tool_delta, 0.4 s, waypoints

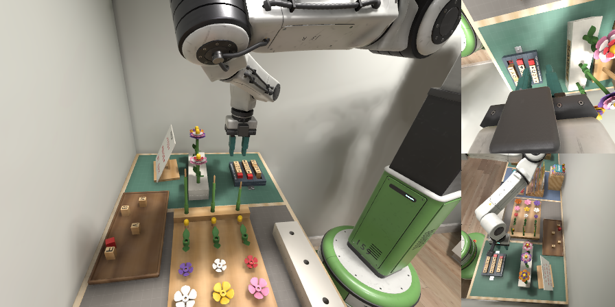R 53 354 639, 0 100 0, -99 0 -17, 32. Base. Camera 508, 4 49 87, 100 -8 0

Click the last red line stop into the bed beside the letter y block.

R546653445496495493497 B500500500
